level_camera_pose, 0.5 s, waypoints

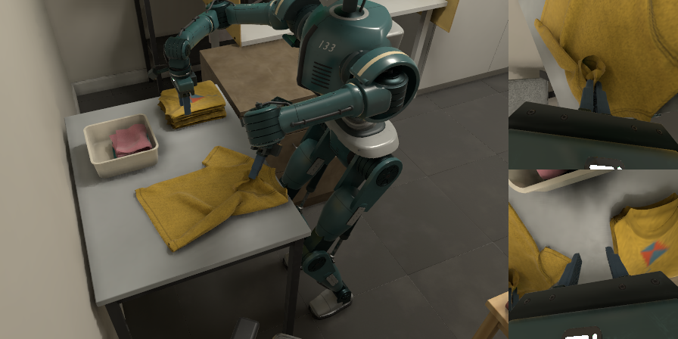R -228 860 1230, 0 100 0, -39 0 92, 46. L -3 932 984, -38 78 -50, 32 61 72, 3. Base. Camera 988, 0 68 73, 100 0 0
R443715558500600500461500592046 L499733496462578450532561572003 B500500500

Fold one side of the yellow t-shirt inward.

L499736497460577450538564567003
